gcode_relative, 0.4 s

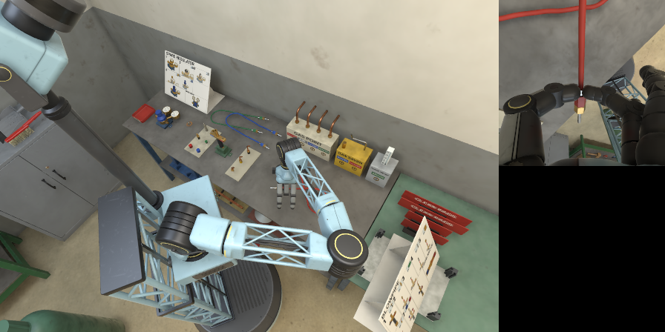R 476 193 135, -14 -9 -99, -35 -93 14, 1, tips 0 -14 159, 30 95 176, 0 11 162, -30 95 176. Base. Camera 278 -404 1344, 6 55 -84, 94 -32 -15

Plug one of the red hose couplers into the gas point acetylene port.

G91 G1 X-13.2 Y11.5 Z-77.9 A-3.4 B-2.9 C5.7 S0.0
